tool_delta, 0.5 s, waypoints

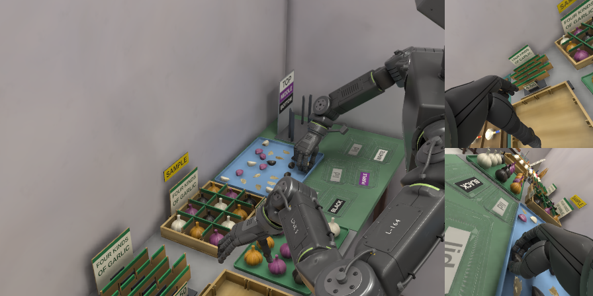R 247 1016 1550, -4 100 -3, -70 -5 -71, 15, tips 13 24 104, 20 53 105, 5 51 105, -8 34 55, -18 33 49. L 30 835 934, 0 100 0, 98 0 -22, 81, tips 13 10 103, 18 -89 104, 3 -90 105, -11 -90 102, -24 -88 86. Base. Camera 1033, -1 52 86, 100 3 0

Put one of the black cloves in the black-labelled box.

R504503482499500507495t500503499i500498499m500498499r500500497l500500497 L501500500
